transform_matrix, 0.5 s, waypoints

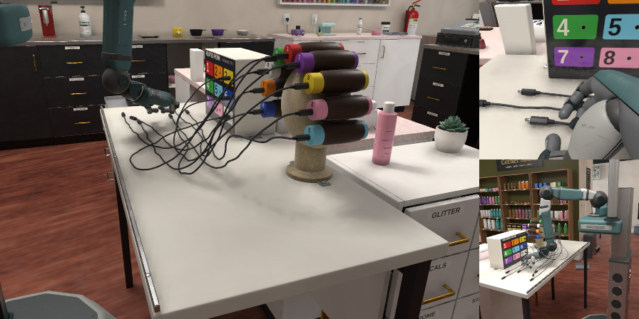R 493 274 28, 18 66 -73, 97 -22 4, 13, tips 18 27 106, 17 67 108, 7 43 74. Camera 254 -1036 370, 34 87 -36, 93 -36 2
matrix: 0.136 0.975 0.177 0.493 0.722 -0.220 0.655 0.274 0.678 0.038 -0.734 0.028; gripper: 0.013; thumb: 0.018 0.027 0.106; index: 0.017 0.067 0.108; middle: 0.007 0.043 0.074

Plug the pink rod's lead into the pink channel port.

matrix: 0.125 0.978 0.166 0.521 0.724 -0.205 0.659 0.300 0.678 0.038 -0.734 0.013
